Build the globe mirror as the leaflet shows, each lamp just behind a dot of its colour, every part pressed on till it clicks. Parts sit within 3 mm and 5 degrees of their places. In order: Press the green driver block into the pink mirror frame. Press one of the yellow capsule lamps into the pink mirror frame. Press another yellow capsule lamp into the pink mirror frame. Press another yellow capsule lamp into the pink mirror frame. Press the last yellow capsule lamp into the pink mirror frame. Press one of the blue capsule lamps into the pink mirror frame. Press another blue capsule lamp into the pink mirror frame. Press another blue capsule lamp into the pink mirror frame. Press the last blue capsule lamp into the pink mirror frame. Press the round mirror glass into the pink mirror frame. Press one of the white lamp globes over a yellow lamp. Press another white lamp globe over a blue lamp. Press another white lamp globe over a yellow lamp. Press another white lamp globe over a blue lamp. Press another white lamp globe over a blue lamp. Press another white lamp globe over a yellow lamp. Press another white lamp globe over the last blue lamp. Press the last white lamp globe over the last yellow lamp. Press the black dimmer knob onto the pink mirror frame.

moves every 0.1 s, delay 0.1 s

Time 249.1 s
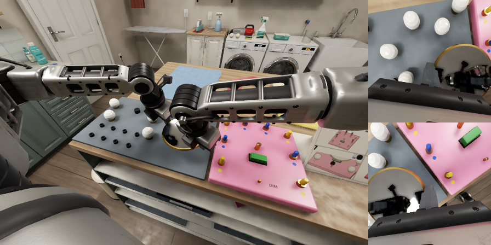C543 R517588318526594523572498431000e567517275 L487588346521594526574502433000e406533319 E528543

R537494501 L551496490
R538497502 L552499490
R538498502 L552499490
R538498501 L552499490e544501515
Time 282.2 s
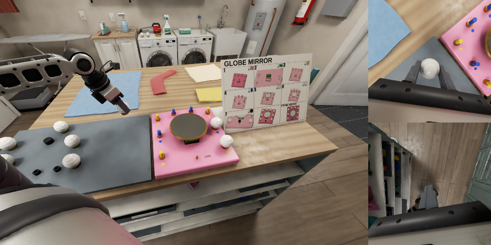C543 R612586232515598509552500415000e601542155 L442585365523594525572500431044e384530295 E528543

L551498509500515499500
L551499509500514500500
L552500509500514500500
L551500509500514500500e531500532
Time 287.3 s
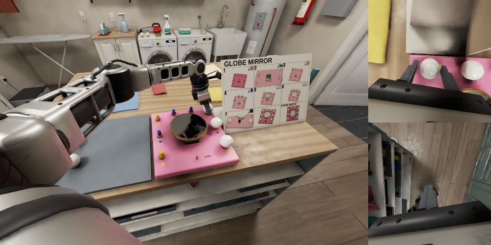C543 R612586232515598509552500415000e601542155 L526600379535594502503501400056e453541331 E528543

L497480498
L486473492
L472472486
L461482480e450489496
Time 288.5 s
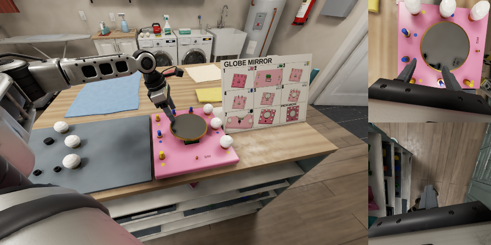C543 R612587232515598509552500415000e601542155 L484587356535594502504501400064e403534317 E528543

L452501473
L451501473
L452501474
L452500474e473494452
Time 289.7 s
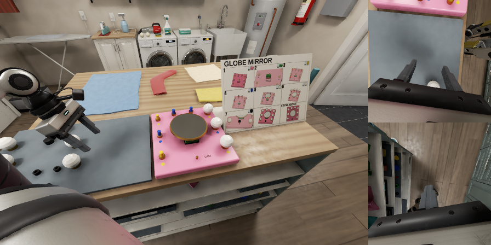C543 R612586232515598509552500415000e601542155 L420587322535594501503500400064e374525255 E528543

L466506482
L478510488
L490511494
L496507499
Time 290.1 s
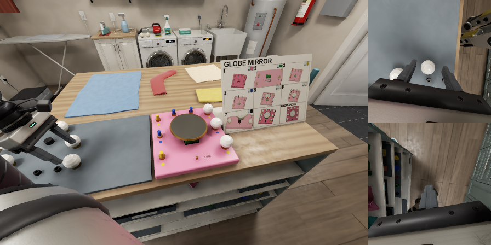C543 R612587232515598509552500415000e601542155 L405590314535594501503500400064e375526243 E528543

hold
hold
hold
L500509501
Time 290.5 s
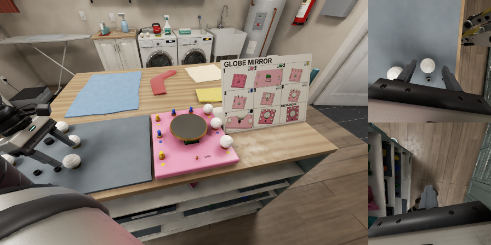C543 R612587232515598509552500415000e601542155 L404592313534594501503500400064e375526243 E528543

L499519501
L499524501500501500500
L499523501
L500517501
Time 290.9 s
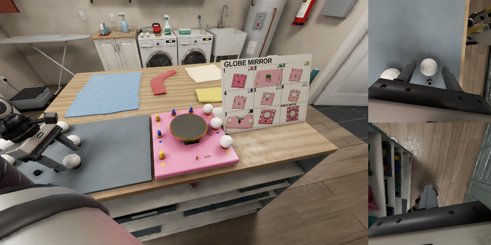C543 R612587232515598509552500415000e601542155 L403601314534594501502500400064e375527246 E528543

L500510500
L500504500
L500502500
hold
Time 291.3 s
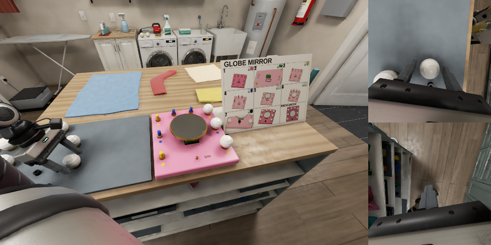C543 R612587232515598509552500415000e601542155 L403604314534594501502500400064e375528246 E528543

hold
L500499500500500500460
L500499500500500500460
L500500500500499500460
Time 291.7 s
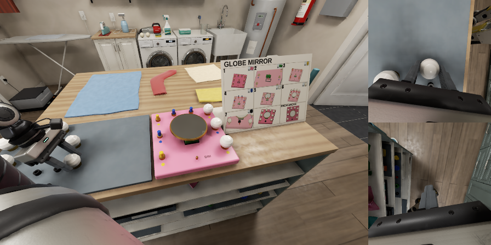C543 R612587232515598509552500415000e601542155 L403604314534594501502500400045e375528247 E528543

L500501500500499500490
L500500500500500500490
L500500500500500500490
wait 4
L501491501
L504481503e501500499
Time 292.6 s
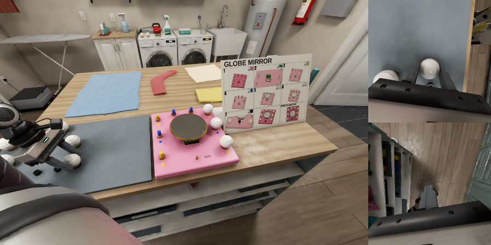C543 R612587232515598509552500415000e601542155 L404604314534594501503500400045e375528246 E528543

Re500502500 L515474509e500499505
L527472517500499500500e498499516
L535478524500495500500e497498526
L540487526500492500500e498501533
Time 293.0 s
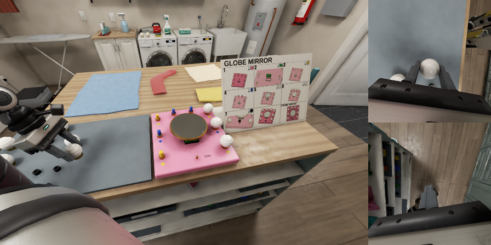C543 R612586232515598509552500415000e601542156 L410593318534594502504500400045e374526249 E528543

L542491528500491500500e499502537
L543495529500491499500
L543497529500490499500
L543499529500490500500
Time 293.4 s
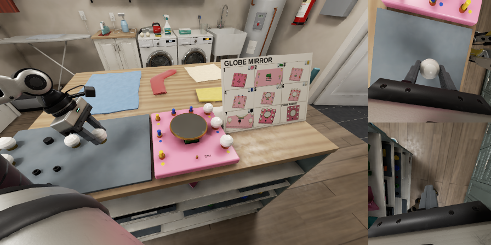C543 R612586232515598509552500415000e601542156 L428589330534594505517500401045e374527266 E528543

L543499529501490500500
L543499529501490500500
L543500528500490500500
L543500529500490500500
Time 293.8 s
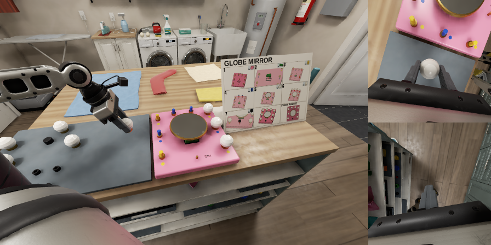C543 R612586232515598509552500415000e601542156 L450588345532594511533500406045e382530292 E528543

L543500529501490500500
L543499529501490500500e529504542
L543499528500491499500
L542499529501491499500
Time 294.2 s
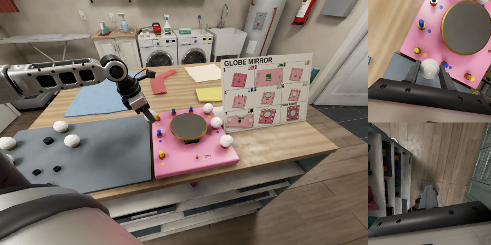C543 R612586232515598509552500415000e601542155 L467589356530594515546500411045e392532306 E528543

L542500529501490500500
L542500529500490500500
L542500528500491500500
L541500528501491500500e544498523
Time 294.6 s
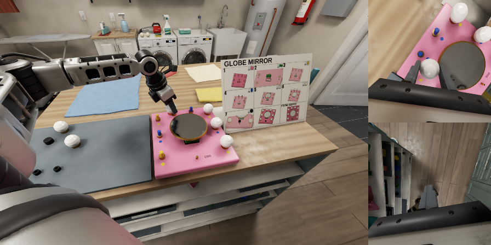C543 R612586232515598509552500415000e601542155 L487589368528594519558500419045e409534321 E528543

L537500525501493500500
L530500520501496500500
L520502514
L512504509
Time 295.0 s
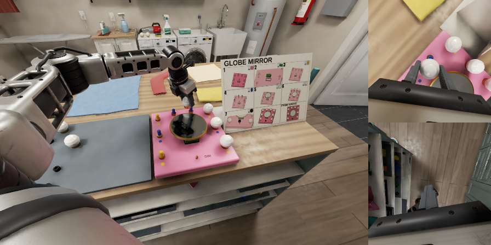C543 R612586232515598509552500415000e601542155 L503588379525594522566500425045e428534329 E528543

L505503504
hold
hold
hold
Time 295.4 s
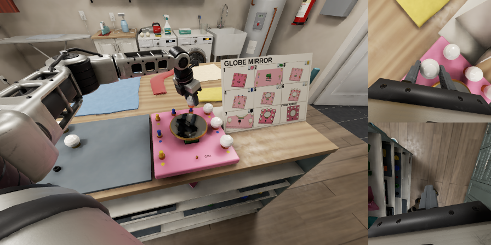C543 R612586232515598509552500415000e601542155 L507590381525594523566500425045e432534330 E528543

hold
hold
L500506500
L500511501
L500512501
